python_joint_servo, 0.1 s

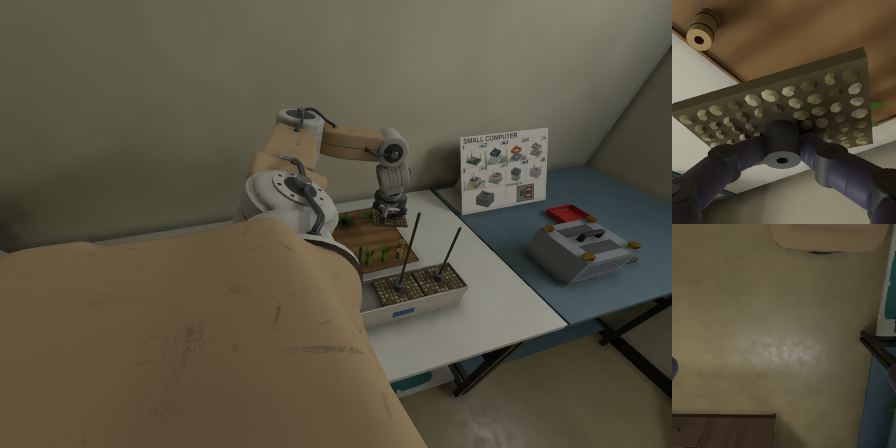R joints 126 22 -103 104 -84 32 80, 366 -181 307, 0 0 -100, 0 100 0, 126, tips 0 -74 146, 0 74 147. L joints 63 85 -73 95 -66 -30 61, 352 658 122, 27 42 -87, -83 55 1, 15, tips 0 15 146, 0 -16 146. Torso joints 517. Base. Head 77 40. Camera 39 85 615, 17 74 -65, 97 -23 0
right.servo_j([2.206, 0.387, -1.791, 1.812, -1.459, 0.557, 1.393])
right.gripper.move(0.126)
right.move_thumb(0.000, -0.074, 0.146)
right.move_index(0.000, 0.074, 0.147)
left.servo_j([1.108, 1.492, -1.279, 1.660, -1.146, -0.529, 1.069])
left.gripper.move(0.015)
left.move_thumb(0.000, 0.015, 0.146)
left.move_index(0.000, -0.016, 0.146)
torso.move(0.517)
base.move(0.000, 0.000, 0.000)
head.move(1.342, 0.706)

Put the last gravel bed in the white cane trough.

left.servo_j([1.096, 1.652, -1.273, 1.806, -1.030, -0.409, 0.825])
left.gripper.move(0.000)
left.move_thumb(0.000, 0.000, 0.140)
left.move_index(0.000, 0.005, 0.137)
head.move(1.340, 0.706)
